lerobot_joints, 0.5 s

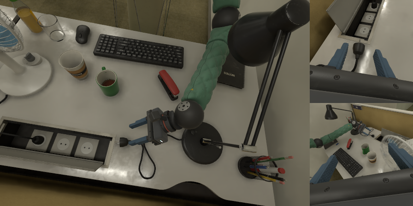R joints -3 49 38 138 -75 76 -16, 506 -390 1268, 53 76 -38, 81 -58 -4, 110. L joints 34 24 -30 76 -99 60 -78, 927 132 826, 32 -78 -54, -94 -19 -29, 55. Torso joints 761. Camera 1011 171 1350, -38 3 -92, -15 98 10
{"right_j1.pos": -3.3, "right_j2.pos": 49.2, "right_j3.pos": 37.6, "right_j4.pos": 138.4, "right_j5.pos": -74.8, "right_j6.pos": 75.8, "right_j7.pos": -15.9, "right_grip.pos": 100, "left_j1.pos": 33.9, "left_j2.pos": 24.0, "left_j3.pos": -29.6, "left_j4.pos": 75.7, "left_j5.pos": -98.8, "left_j6.pos": 59.7, "left_j7.pos": -78.0, "left_grip.pos": 50, "t1.pos": 761.1}

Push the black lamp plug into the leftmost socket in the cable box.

{"right_j1.pos": -3.3, "right_j2.pos": 49.2, "right_j3.pos": 37.6, "right_j4.pos": 138.4, "right_j5.pos": -74.8, "right_j6.pos": 75.8, "right_j7.pos": -15.9, "right_grip.pos": 100, "left_j1.pos": 32.3, "left_j2.pos": 23.6, "left_j3.pos": -29.4, "left_j4.pos": 76.3, "left_j5.pos": -100.1, "left_j6.pos": 55.3, "left_j7.pos": -83.7, "left_grip.pos": 33, "t1.pos": 761.1}
